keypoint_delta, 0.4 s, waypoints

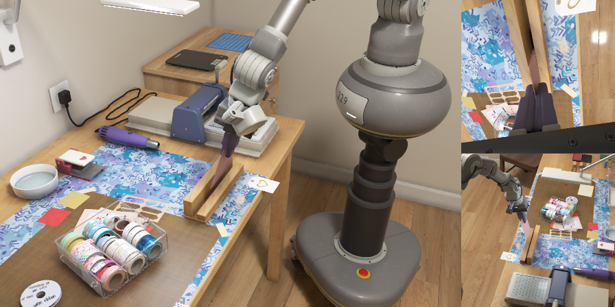R -5 587 935, -25 96 11, 88 28 -38, 4. Camera 757, 0 54 84, 100 0 0

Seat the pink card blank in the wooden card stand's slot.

R403493534585516461578500464
